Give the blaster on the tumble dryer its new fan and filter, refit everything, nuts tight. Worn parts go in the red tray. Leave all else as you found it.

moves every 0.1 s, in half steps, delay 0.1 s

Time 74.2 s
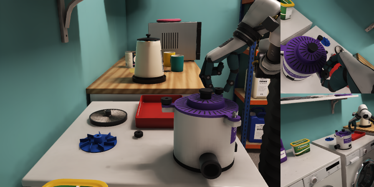C517 R552548415499600500401499513024t516527624i524564626m507567625r490540566l478539559e614544467

Rt500507499i499497499m499495499r500501498l501500498
R504498500500494500500t500505499m500496499r500500497
R504498500500488500500t500506499m500496499r500500497l501500497
R504498500500474500500t500507498i499495498m500495498r500500497
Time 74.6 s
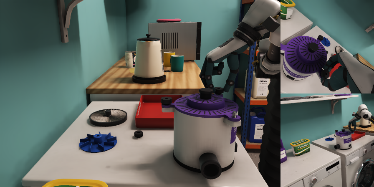C517 R552548415499600500400499510022t516528624i524564626m506566625r490540563l479539557e614544468

R504498500500456498500t500508498r500500497l500500498
R502498500500424498500r500500497l500500498
R502496500500398500500t500509497i499494498m500494498r500500497l500501498
R502496502498388502500t500510497l501501498
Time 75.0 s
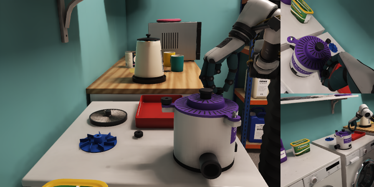C517 R552549415500600501406500466021t516528624i523564625m506565625r490540560l479540554e609546479

R502496500498392500500t500512496r500501497l500501498
R502496500500398500500t500512497l500501498
R502496500500404500500
R502496500500406500500t499512497r499501499l500501499
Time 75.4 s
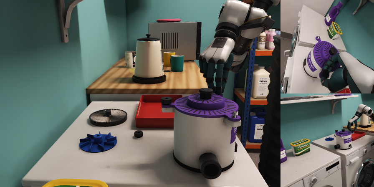C517 R552549415499600501449500414021t517528624i523564625m506565625r490541557l479541552e585537504

R502496498500404498500
R502496498500400498500
R502496498498400498500i499494499r500502499
R500496498498400498500
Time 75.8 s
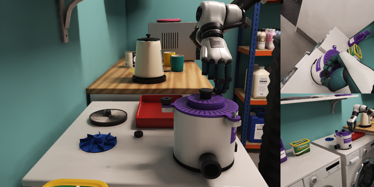C517 R552549416499600501511501401021t516529624i523564625m506565625r490542556l478542551e563516515

R500496498500400498500
R500496496500394498500
R502496496500388498500
R502496496498398498500
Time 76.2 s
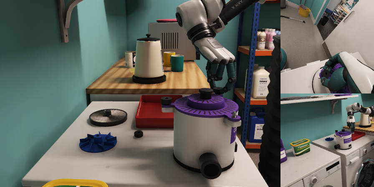C517 R552549416500600501572501431021t516528624i523563625m506565625r490543556l478542551e561518501

R502496496500418500500t499510497i500495498
R502496496500448500500t499505499i500498500m500498500
Rt499500500i500501500m500501500
R502496498500512500500t499498500i499503500m500504500
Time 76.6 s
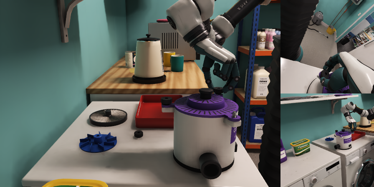C517 R552548415500600500593500464023t517526624i524564625m506564625r490543556l478542551e564521487

R502496498502544500500t499496500i499505500m500506500
R502498500502576500500t499495500i500508500m500507500r500498503l500499501
R502498502502598502500t499495500r500499503l501497503
R502498502500606502500t499498500r500498506l501498505
